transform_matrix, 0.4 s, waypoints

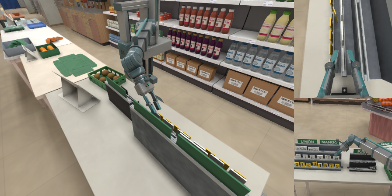R 675 -517 161, 65 -1 -76, -1 -100 0, 17. Camera 993 -832 594, -59 50 -64, 67 75 -3
matrix: 0.758 -0.009 0.652 0.675 -0.006 -1.000 -0.007 -0.517 0.652 0.001 -0.758 0.161; gripper: 0.017

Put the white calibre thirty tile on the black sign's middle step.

matrix: 0.758 -0.008 0.652 0.675 -0.008 -1.000 -0.004 -0.517 0.652 -0.002 -0.758 0.127
